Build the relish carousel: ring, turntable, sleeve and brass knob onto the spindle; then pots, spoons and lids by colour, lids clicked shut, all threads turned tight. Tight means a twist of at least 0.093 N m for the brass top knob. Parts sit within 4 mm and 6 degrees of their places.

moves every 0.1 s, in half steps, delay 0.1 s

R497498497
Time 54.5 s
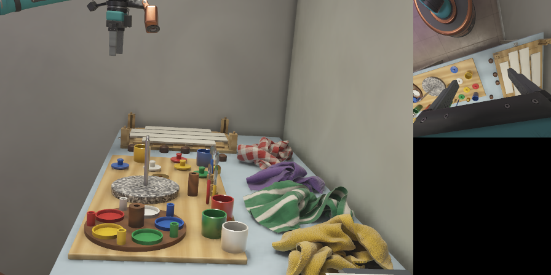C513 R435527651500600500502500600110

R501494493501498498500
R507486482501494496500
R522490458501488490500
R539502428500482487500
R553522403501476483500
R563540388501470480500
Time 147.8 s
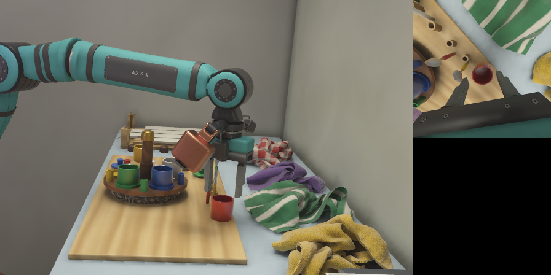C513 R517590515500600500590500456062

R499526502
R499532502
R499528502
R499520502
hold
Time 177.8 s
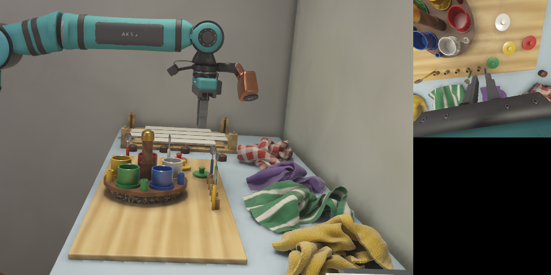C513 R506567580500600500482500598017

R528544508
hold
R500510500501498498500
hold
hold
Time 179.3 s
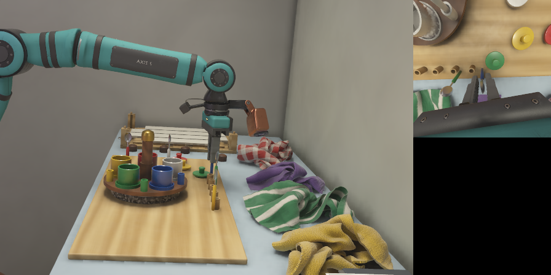C513 R514591582500600500476500597017

hold
hold
R497498500500500500483
hold
hold
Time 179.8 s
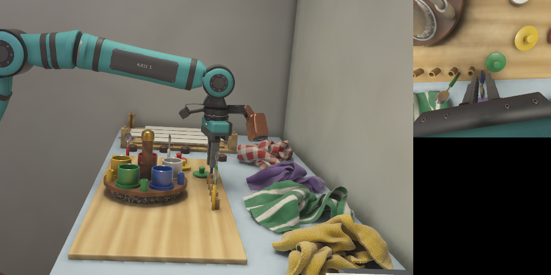C513 R514594582500600500476500597009

hold
R500496500
R500484500
R498468499
R492440488500496500500
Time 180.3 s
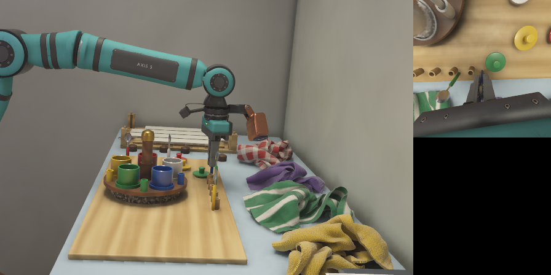C513 R514593582500600500476500597007

R482418475500492500500
R468408447500488500500
R456410424500484500500
R446422403500482500500
R439434392500480500500
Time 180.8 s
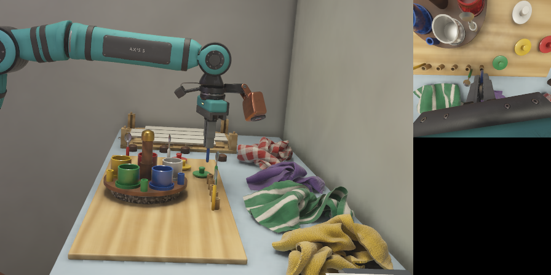C513 R509577573500600500469499595007

R435448385500480500500
R434466382498482499500
R438494390497482500500
R446520405497484500500
R463536435499488502500
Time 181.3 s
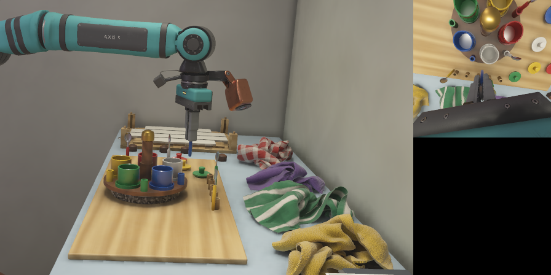C513 R496571548500600500455500589007

R478538464500492500500
R490526487
hold
hold
hold
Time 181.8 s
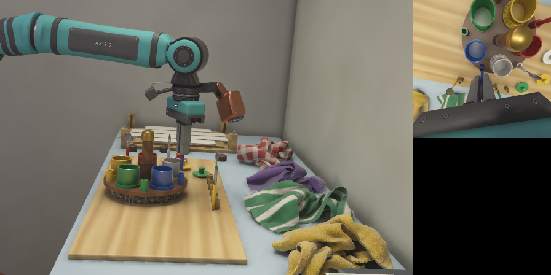C513 R493576543500600500452500588007

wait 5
R499506502
R499516502
R499530502
R499538502
R499538502
R499532502
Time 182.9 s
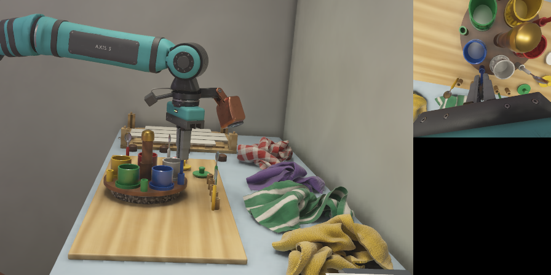C513 R493580543500600500452500588007

R497520500
R497510500
hold
hold
R499498502500498500510
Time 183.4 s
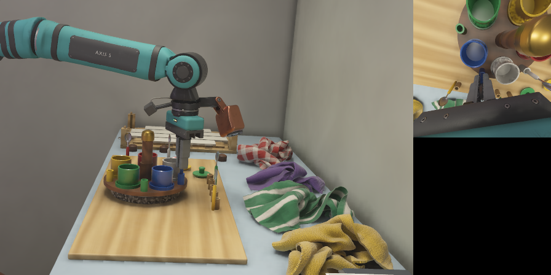C513 R493585543500600500452500588007

hold
hold
hold
R497496503
R497486503
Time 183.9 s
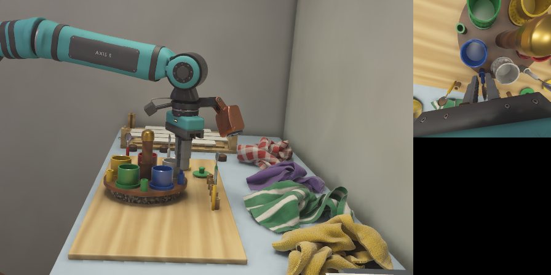C513 R493585543500600500451500587017

R499470502500496500500
R499440502500486500500
R500416503500474500500
R505404509500468500500
R517408520500466500500
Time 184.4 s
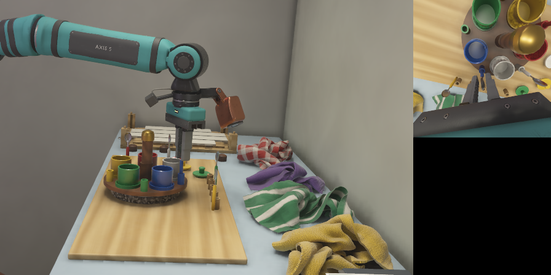C513 R494577544500600500446500584017

R538436539500464500500
R556468560500462500500
R574500577500458500500
R580522585500458500500
R580538582500458500500
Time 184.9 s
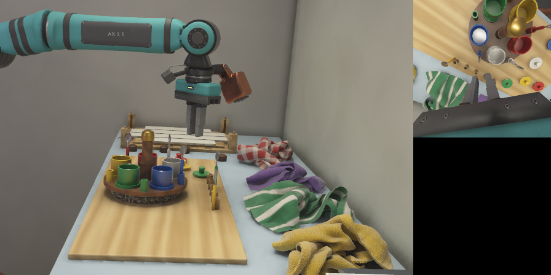C513 R502566552500600500426500567017

R570546575500460500500
R549542554500468500500
R531536534500478500500
R513520516
hold
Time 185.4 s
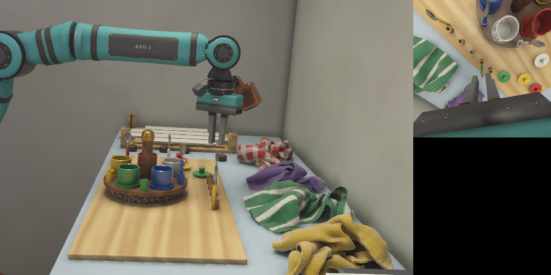C513 R515575566499600500411499545017

hold
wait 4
R498498499
hold
hold
hold
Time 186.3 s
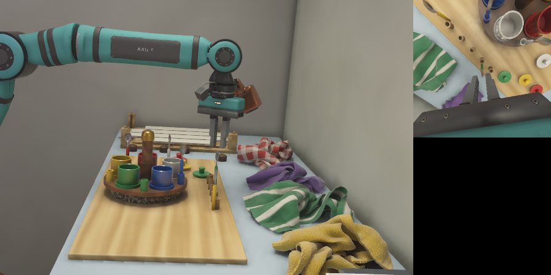C513 R516576566499600500410499544017

R497508500
R497524500
R497548500
R499566502
R499574502
R499570502
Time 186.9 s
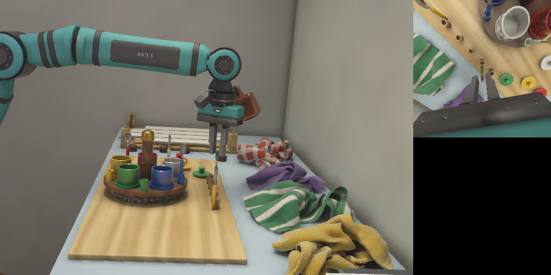C513 R516582566499600500410499544017

R497552500
R497534500
R497516500
hold
hold
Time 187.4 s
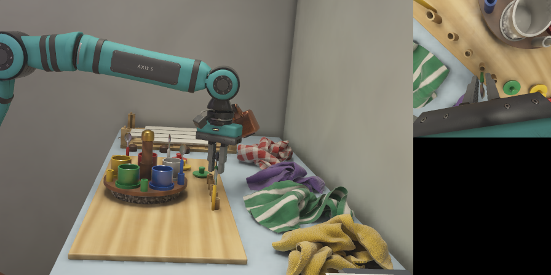C513 R516593566499600500410499544017

R499498502500500497483
hold
hold
R498498499500500500500
R498496499
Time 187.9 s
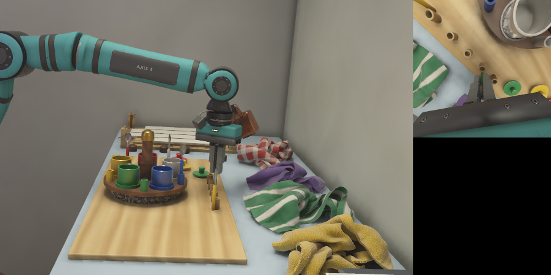C513 R516594566500600500410500544007

R498486499
R497468500
R490440499
R480414496
R458402488500502500500
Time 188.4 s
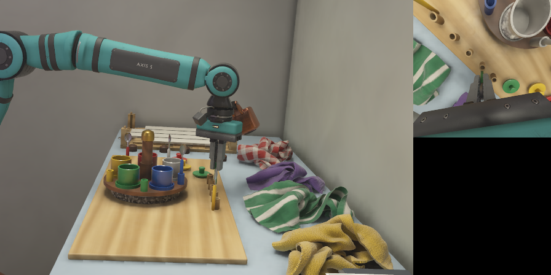C513 R516590566500600500410500544007

R434400479500504500500
R412412465500506500500
R398426454
R391442440500504500500
R392456430500504500500
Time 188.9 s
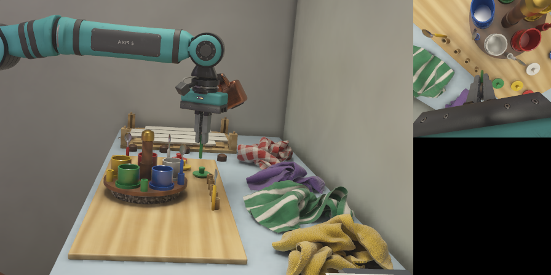C513 R503572561500600500411500546007

R395470420499504502500
R401484409499506502500
R412498400
R421512395500506500500
R436530399
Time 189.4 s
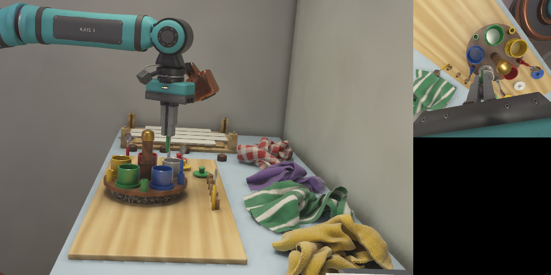C513 R482566544500600500413500549007

R450544411500504500500
R466548438
R481542466499502502500
R490526487
hold
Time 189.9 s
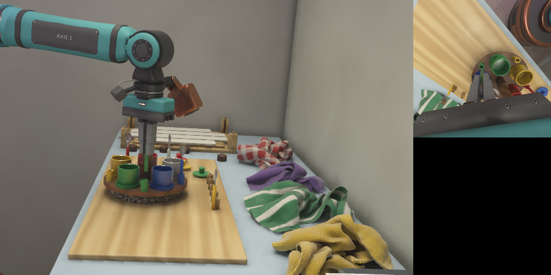C513 R473574527500600501414500551007

hold
hold
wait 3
R499496504
hold
hold
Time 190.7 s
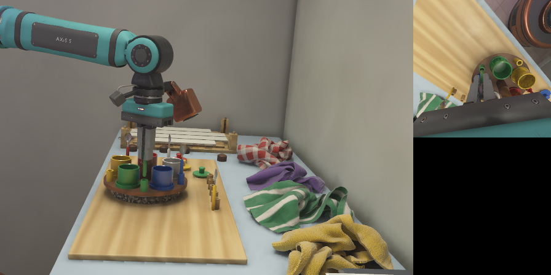C513 R473576527500600500414499551007

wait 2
R499506502
R499516502
R497530500
R496538502
R496538502
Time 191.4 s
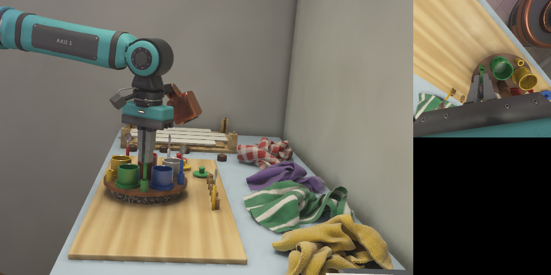C513 R473579527500600500414499551007

R497532503
R499520502
R499510502
hold
hold
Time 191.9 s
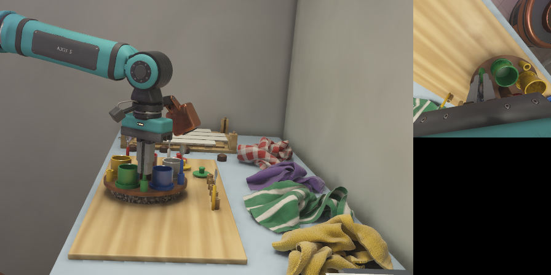C513 R473585527500600500414500551007

hold
R499498502498500499510
hold
hold
R497498503500500500500
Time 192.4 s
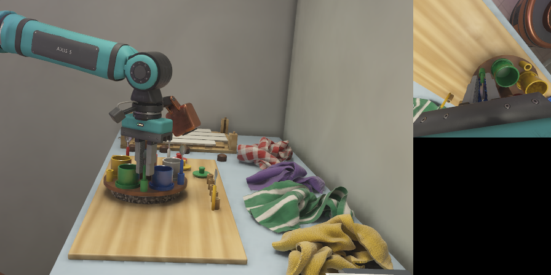C513 R473585527500600500414500551017

R497492503
R497482503
R499460502500496500500
R499428502500492500500
R503402500500486500500
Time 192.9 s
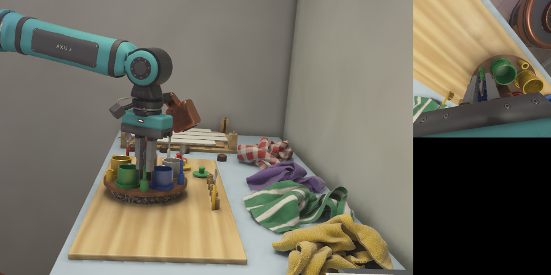C513 R473581527500600500414500551017

R507386501500484500500
R523392501500482500500
R548420499500482500500
R575456498500482500500
R603494495500482500500
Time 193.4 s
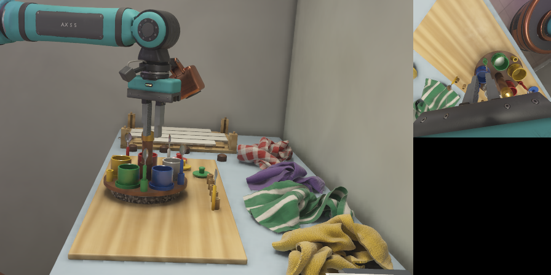C513 R479561527500600500408500539017

R619520495500480500500
R627538494500480500500
R622548495500480500500
R613556496500480500500
R593556497500482500500
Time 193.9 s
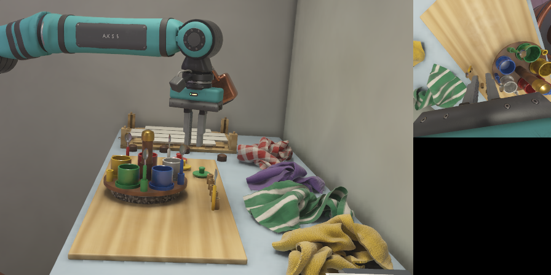C513 R502567526500600500404500527017

R564550499498486499500
R537536500
R514518502500496497500
hold
hold
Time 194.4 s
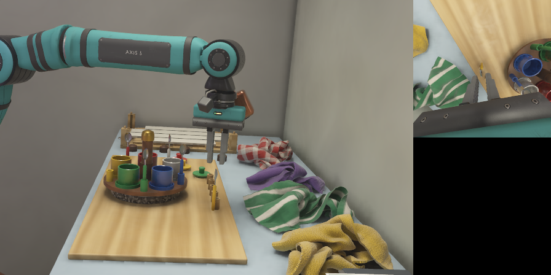C513 R513576525500600500402500520017

hold
R499510502
R499524502
R499548502
R499564502
R499572502
